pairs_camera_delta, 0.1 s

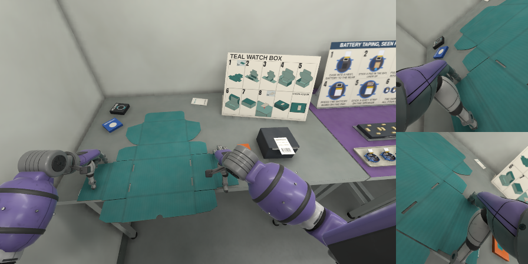R 85 152 624, 2 74 68, -13 -67 73, 96, tips 15 -37 106, 21 130 107, 4 129 108, -13 131 104. L -366 148 611, 0 73 68, 3 68 -73, 67, tips 15 12 123, 15 -97 126, 6 -44 74, -10 -40 66. Base. Head -17 46. Camera 1407, 0 -70 -72

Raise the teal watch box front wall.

R: position x=+0 y=+5 z=-3 rotation rx=-0.3 ry=+0.0 rz=+0.0 thumb thumb_x=+0 thumb_y=+0 thumb_z=+0 index index_x=+0 index_y=+0 index_z=+0 middle middle_x=+0 middle_y=-3 middle_z=+1 ring ring_x=+0 ring_y=+0 ring_z=+0 | L: position x=+0 y=+6 z=-4 rotation rx=-0.3 ry=+0.0 rz=+0.0 grip=-2 thumb thumb_x=+0 thumb_y=+0 thumb_z=+0 index index_x=+1 index_y=+3 index_z=+0 middle middle_x=+0 middle_y=+0 middle_z=+1 ring ring_x=+0 ring_y=+0 ring_z=+0
